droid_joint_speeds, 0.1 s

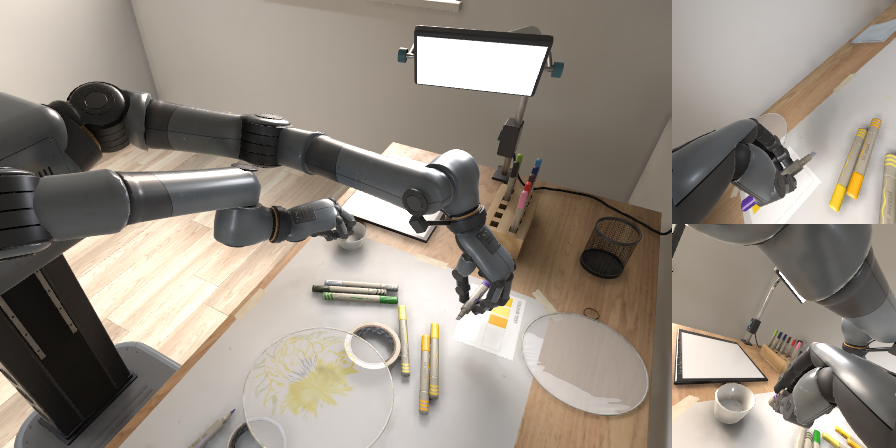R joints 114 0 -101 73 -155 31 -60, 484 374 96, 22 51 -83, 66 55 51, 2, tips 17 37 123, 24 56 125, 6 55 124, -14 43 56. L joints 63 47 -43 54 71 -62 4, 767 339 85, -7 -7 -99, -98 16 6, 9, tips 17 -33 123, 24 -58 125, 6 -59 124, -13 -42 57. Torso joints 504. Camera 831 -209 686, -40 65 -64, 86 50 -2

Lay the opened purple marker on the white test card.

[-0.33, -0.10, 0.17, -0.25, -0.37, -0.27, -0.16, 1.00, 0.000, 0.000, 0.000, 0.000, 0.000, 0.000, 0.000, 0.000, 0.000, 0.000, 0.000, 0.000, 0.07, -0.16, -0.11, -0.35, -0.22, 0.22, 0.19, 1.00, 0.000, 0.000, 0.000, 0.000, 0.000, 0.000, 0.000, 0.000, 0.000, 0.000, 0.000, 0.000, 0.000]
